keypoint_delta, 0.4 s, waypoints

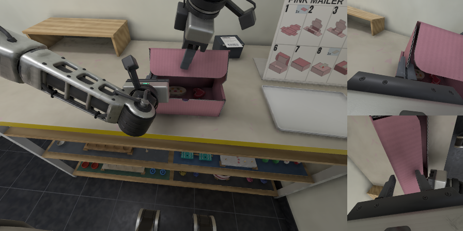R 32 183 362, -18 92 35, -8 34 -94, 53. L -64 262 382, 4 21 98, 100 -3 -4, 2. Base. Head 5 50. Camera 373, 0 77 64, 100 0 0

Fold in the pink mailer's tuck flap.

R500496494500498505499501496 L500500499498500501507500501 B500500500 E501499
